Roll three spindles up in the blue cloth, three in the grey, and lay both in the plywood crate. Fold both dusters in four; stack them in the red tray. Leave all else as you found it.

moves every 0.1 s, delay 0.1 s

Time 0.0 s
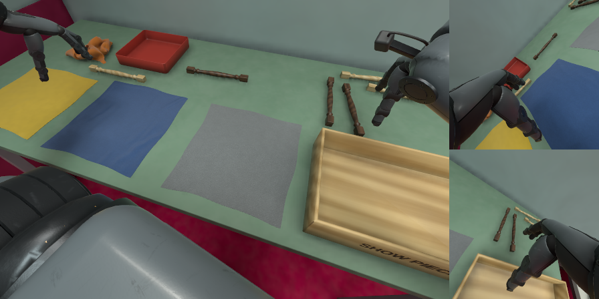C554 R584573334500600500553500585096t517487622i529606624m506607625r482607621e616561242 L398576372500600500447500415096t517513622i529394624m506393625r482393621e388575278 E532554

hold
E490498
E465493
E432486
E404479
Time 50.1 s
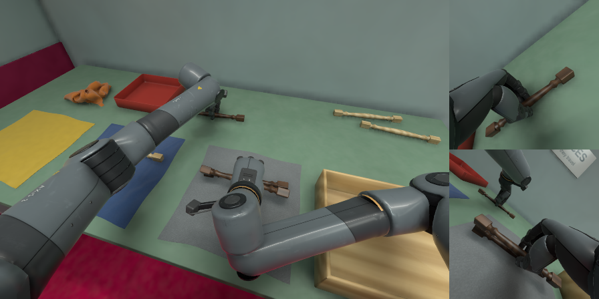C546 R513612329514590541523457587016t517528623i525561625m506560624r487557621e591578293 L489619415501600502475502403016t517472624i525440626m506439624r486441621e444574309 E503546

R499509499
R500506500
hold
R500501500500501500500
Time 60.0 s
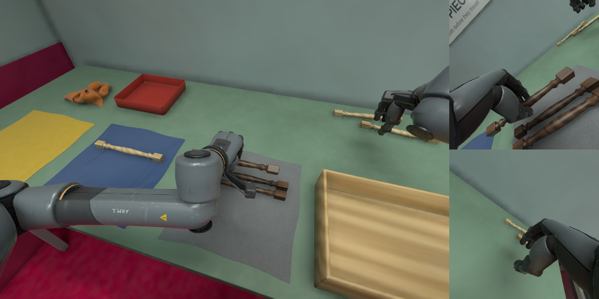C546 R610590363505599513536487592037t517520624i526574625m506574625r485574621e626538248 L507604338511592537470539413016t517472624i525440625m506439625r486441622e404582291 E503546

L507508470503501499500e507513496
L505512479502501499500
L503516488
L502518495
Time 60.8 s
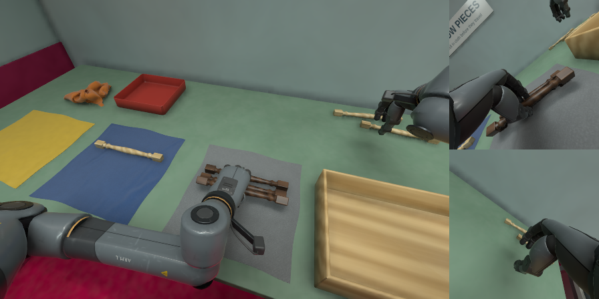C546 R610590363505599513536486592037t517520624i526574625m506574625r485574621e626538247 L510614324514589543469545416016t517472624i525440625m506439625r486441622e406591286 E503546

hold
hold
hold
L500501500
L500502501
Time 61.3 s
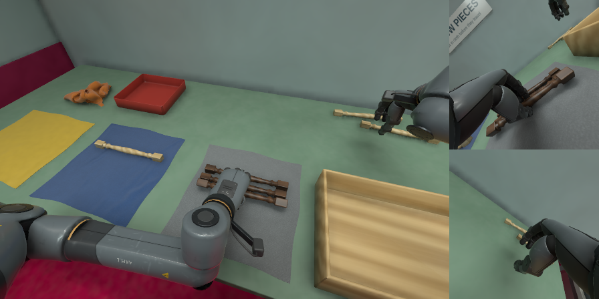C546 R610590363505599513536486592037t517520624i526574625m506574625r485574621e626538248 L511616324514589543469545416016t517472624i525440625m506439625r486441622e406592286 E503546

L500502502
L501501503501500500500
L502501505e502497504
L502500505
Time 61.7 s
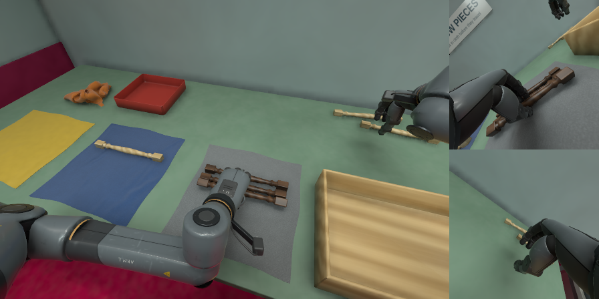C546 R610590363505599513536486592037t517520624i526574625m506574625r485574621e626538248 L511617325514589543469546416016t517472624i525440625m506439625r486441622e406592286 E503546

L501500505
L501500505m500501500r500502499
L502500505
L502500505
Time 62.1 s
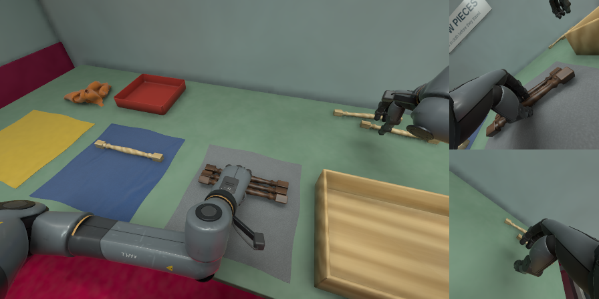C546 R610590363505599513536486592037t517520624i526574625m506574625r485574621e626538248 L511617327514589544469546416016t517472624i525440625m506439625r486441622e406591287 E503546

L501500504
L500500503
L500500502
hold
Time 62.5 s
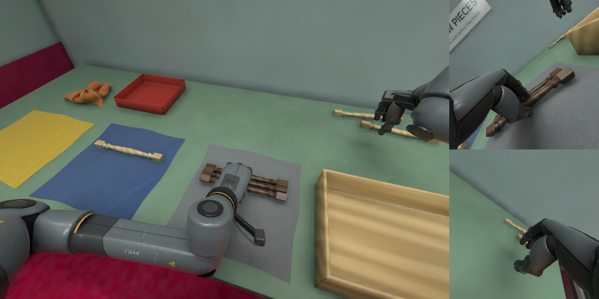C546 R610590363505599513536486592037t517520624i526574625m506574625r485574621e626538248 L512617329514589544469546416016t517472624i525440625m506439625r486441621e407591287 E503546

hold
L501499500500499500500t501490498i500506498r500501500
L501499501500497500500t500497499i500502499m500500499
L500499501500497500500t500501500i500499500m500499500r500499500
L500499501500497500500t500501500i500499500m500498500r500499500
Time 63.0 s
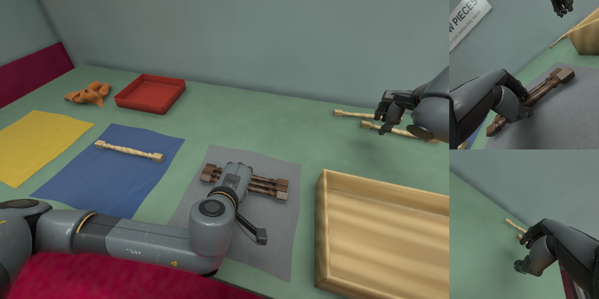C546 R610590363505599513536486592037t517520624i526574625m506574625r485574621e626538248 L512617329513589544471546416017t517472624i525439625m506439625r486441622e408591288 E503546

L500499501t500501500i500498500m500498500r500498500
L501499501t500502500i500498500m500497500r500497500
L501499502t500505500i501493500m500494500r499493500
Lt500503499r499492499
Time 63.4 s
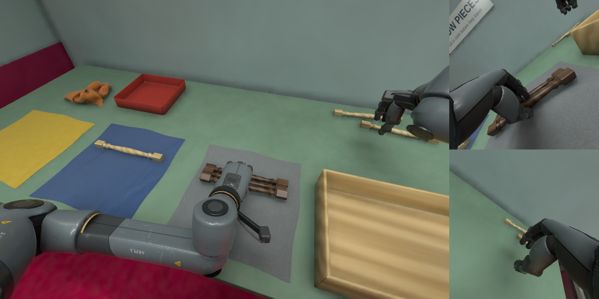C546 R610590363505599513536486592037t517520624i526574625m506574625r485574621e626538248 L512616330512589544473546415021t517475624i525437625m506437625r486439622e409592288 E503546

L500500501t500499499i500496499m500497500r500495499
hold
Lt500498500
hold
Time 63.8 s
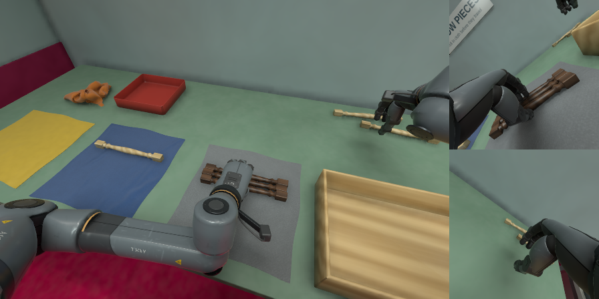C546 R610590363505599513536486592037t517520624i526574625m506574625r485574621e626538248 L512616330512589544473546415027t517475623i525432624m506432625r486432621e409592288 E503546

Lt500503500i500497500m500497500r500496500
L500499499t500508500i501491500m500491500r499491500
L499498499i501492500
L499495498499500500500
L499492497498500501500
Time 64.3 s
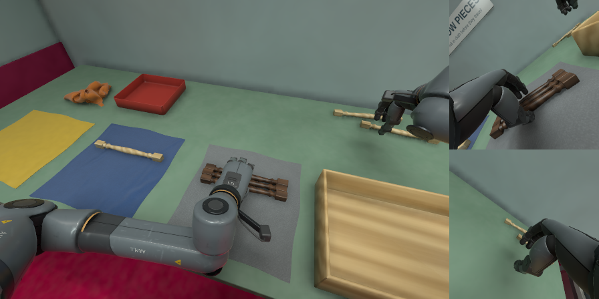C546 R610590363505599513536486592037t517520624i526574625m506574625r485574621e626538248 L512616330512589544473545415042t517482623i526424625m506424625r485424621e409592288 E503546

L498487497497500501500
L497484499495500501500e499491506
L494482502492500501500e497488507
L489480505491499501500e495487505
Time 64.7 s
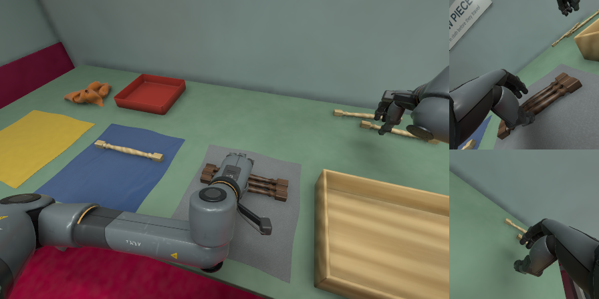C546 R610590363505599513536486592037t517520624i526574625m506574625r485574621e626538248 L511610329510592538473539412044t517483623i526423624m506423625r485423621e409590290 E503546

L482481508491499502500e488485501
L474483512492498502500e482483497
L467486516493497502500e476482492
L463489518494497501500e472481486
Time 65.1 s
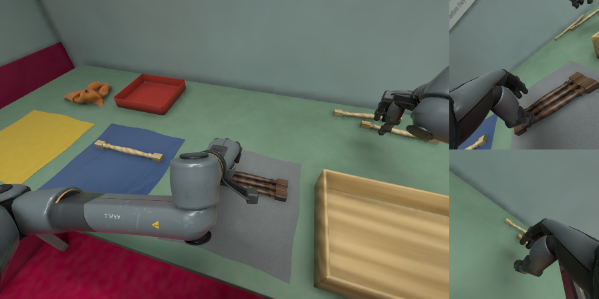C546 R610590363505599512536487593037t517520624i526574625m506574625r485574621e626538248 L502602333507596526474527407044t517483623i526423624m506423625r485423621e404583290 E503546

L462489519494497501500
L461490519494496502500
L460490519495496502500
L460490519495497501500
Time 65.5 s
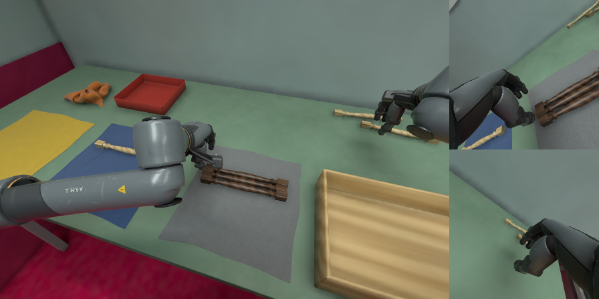C546 R610590363505599513536486592037t517520624i526574625m506574625r485574621e626538248 L485598341504598517479518404044t517483623i526423624m506423625r485423621e393575284 E503546

L460490517495497501500e481477482
L460491515496496502500e482476482
L459492511497496501500e483477478
L458493505497496501500e482474473
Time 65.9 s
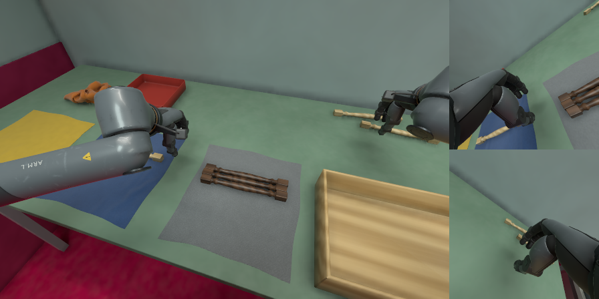C546 R610590363505599513536487592037t517520624i526574625m506574625r485574621e626538248 L467594348502599511484511402044t517483623i526423624m506423625r485423621e384565276 E503546

L458494499498496501500
L457495496498496500500
L456495494499496500500
L456496493499496501500
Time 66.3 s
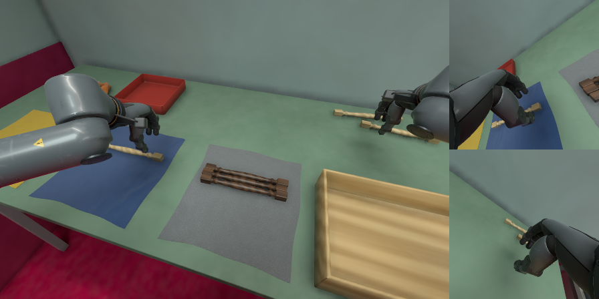C546 R610590363505599512535487593037t517520624i526574625m506574625r485574621e626538247 L448591347501600507489507401044t517483623i526423624m506423625r485423621e376552261 E503546

L458496493499496501500
L459497493499496500500e524416465
L459496493499496500500
L457494494499496500500
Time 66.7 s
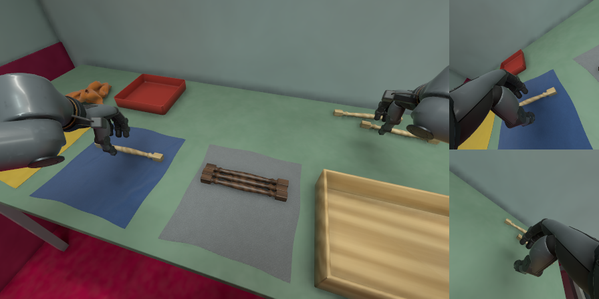C546 R610590363505599513536486592037t517520624i526574625m506574625r485574621e626538248 L429590344501600506495506400044t517483623i526423624m506423625r485423621e379522244 E503546

L459496494499496500500
L464497494500496501500
L474498496
L485498498499499500500
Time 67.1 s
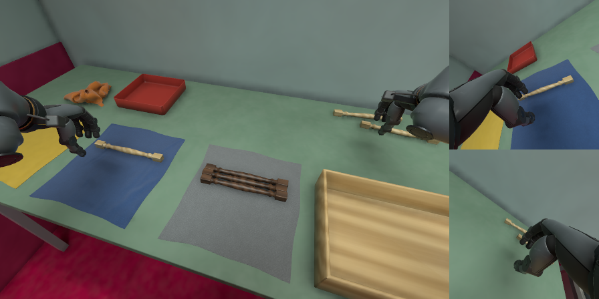C546 R610590363505599513536486593037t517520624i526574625m506574625r485574621e626538248 L413588342500600506501506400044t517483623i526423624m506423625r485423621e389506235 E503546

L493499499499499500500
hold
hold
hold
hold
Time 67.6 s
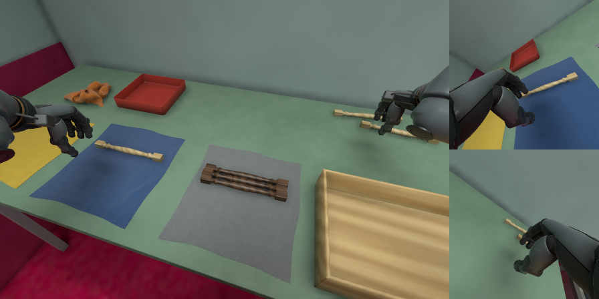C546 R610590363505599513536486592037t517520624i526574625m506574625r485574621e626538248 L410588341500600505502505400044t517483623i526423624m506423625r485423621e391505234 E503546

R501500499 L500500499 B500500502
R502500498 L498500499 B500500504
R503500498 L497499498500499500500 B500500506
R503500497500501500500 L496500497 B500500508
R505500496 L495500497500499500500 B500500511
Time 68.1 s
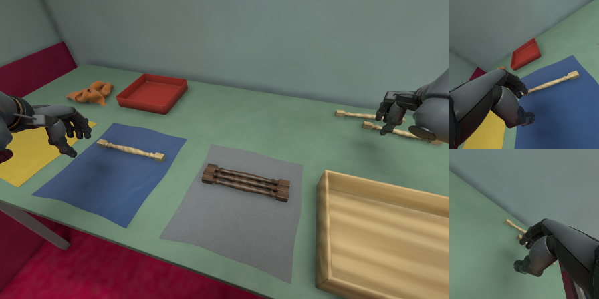C546 R611590363505599513536486592037t517520624i526574625m506574625r485574621e626537246 L409588340500600505502505400044t517483623i526423624m506423625r485423621e391504234 E503546

R506500495500501500500 L495500497 B500500513
R509500493500502500500 L496500497500499500500 B500500514
R511500491500503500500 L497500497 B500500515
R513500489500503500500 L498500498 B500500516
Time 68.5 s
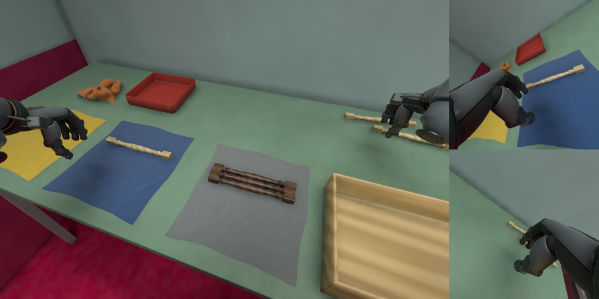C546 R614591360505599512538486591037t517520624i526574625m506574625r485574621e626536244 L407588339500600505504505400044t517483623i526423624m506423625r485423621e392503233 E503546

R514500488500503500500 L498500498500499500500 B500500518
R515500487500503500500 L497500498 B500500519
R516499486500503500500 L497500498 B500500520
R518499485500503500500 L497500498 B500500521
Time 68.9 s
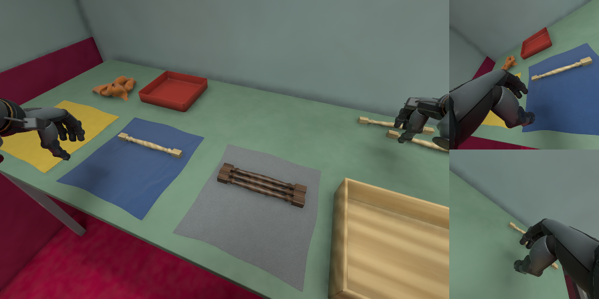C546 R621590355506599513542486590037t517520624i526574625m506574625r485574621e626532238 L406588338500600505505505400044t517483623i526423624m506423625r485423621e393502232 E503546

R518500484500504500500 L498500498500499500500 B500500522
R518501482500504500500 L498499498 B500500523
R519500481500504500500 L498499498 B500500524
R520500480500505500500 B500500524
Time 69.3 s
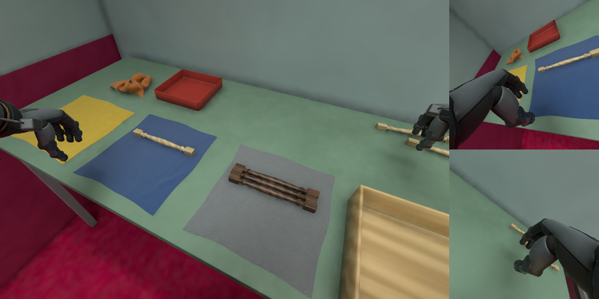C546 R629591347507599512547486587037t517520624i526574625m506574625r485574621e624527231 L405588337500600505506505400044t517483623i526423624m506423625r485423621e394502232 E503546

R520500480500505500500 B500500524
R520500479499504500500 B500500523
R520500478499504500500 L500500500 B500500524
R519500477500505500500 B500500523
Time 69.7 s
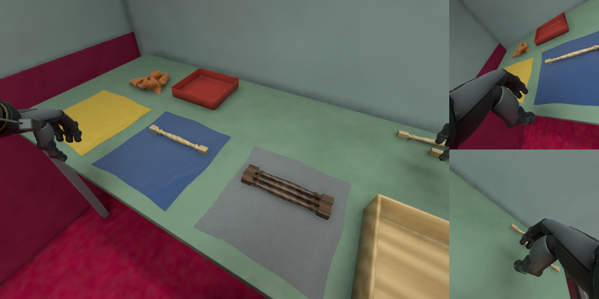C546 R638590338508599511553486584037t517520624i526574625m506574625r485574621e621521225 L405588337500600505506505400044t517483623i526423624m506423625r485423621e394501231 E503546

R518500478500505500500 B500500523
R518499478500504500500 L500500500 B500500522
R517500478500504500500 L501500501 B500500522
R516500478500505500500e492494487 L502500501 B500500520
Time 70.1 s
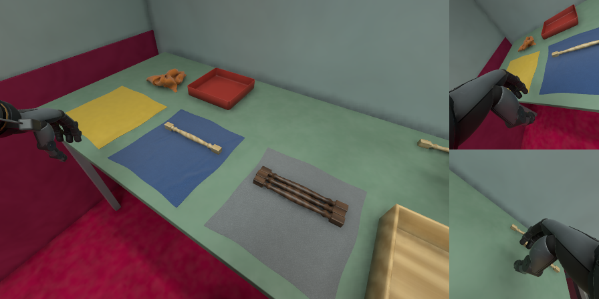C546 R646590328508599511559486580037t517520624i526574625m506574625r485574621e617516218 L405588337500600505506505400044t517483623i526423624m506423625r485423621e394501231 E503546

R515500479500504500500 L502500501 B500500519
R515500479500504500500 L502500501 B500500518
R514500480500504500500 L502500502500501500500 B500500517
R512500481499504500500 L502500502 B500500515
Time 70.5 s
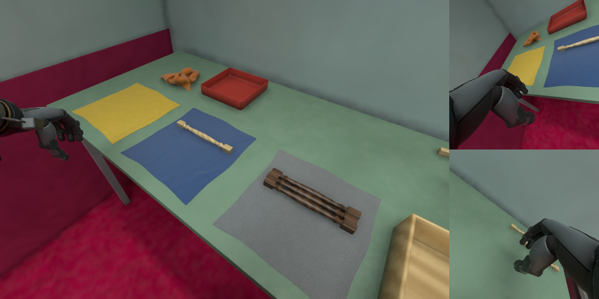C546 R652590319509599511564486576037t517520624i526574625m506574625r485574621e613512213 L406588338500600505505505400044t517483623i526423624m506423625r485423621e394502232 E503546

R511500483499503500500 L503500502 B500500513
R510500484500503501500 L503500503500501500500 B500500511
R509500486500503501500 L504500503 B500500510
R508500487500502500500 L504500502 B500500508
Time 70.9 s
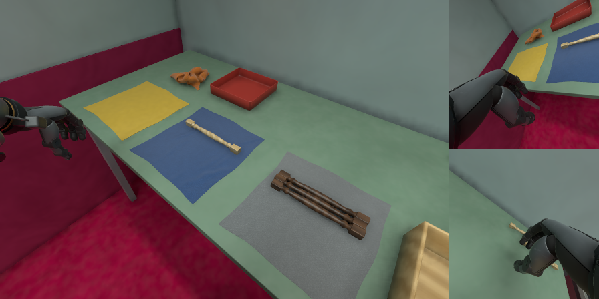C546 R657590312509599510567486573037t517520624i526574625m506574625r485574621e610510210 L407588339500600505504505400044t517483623i526423624m506423625r485423621e393503232 E503546

R506500489500502499500 L503500502500501500500 B500500506
R505500491 L503500503 B500500503
R504500493500501500500 L504500503500501500500
R503500495 L504500503
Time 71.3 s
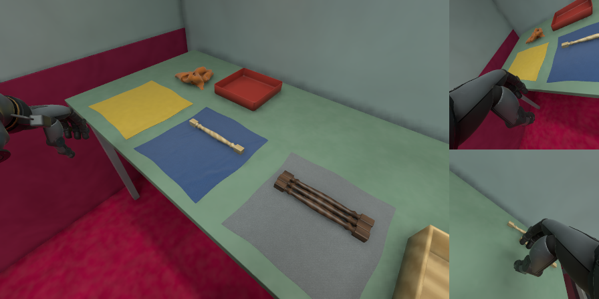C546 R660590307510599510569486571037t517520624i526574625m506574625r485574621e608508209 L409588340500600505503505400044t517483623i526423624m506423625r485423621e392504233 E503546

R502500496500501500500 L503500502
R502500497 L502500501500501500500
hold
hold
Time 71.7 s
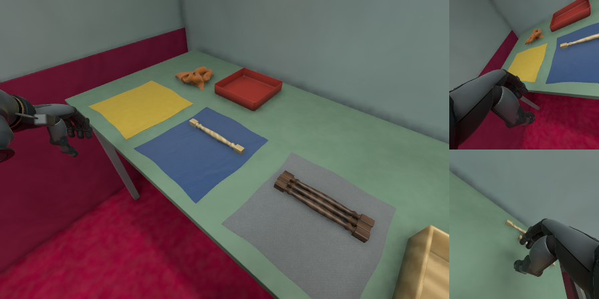C546 R661590306510599510570486570037t517520624i526574625m506574625r485574621e607508208 L410588341500600505501505400044t517483623i526423624m506423625r485423621e391505234 E503546

hold
R504501500
R510502501
R520504501499500501500
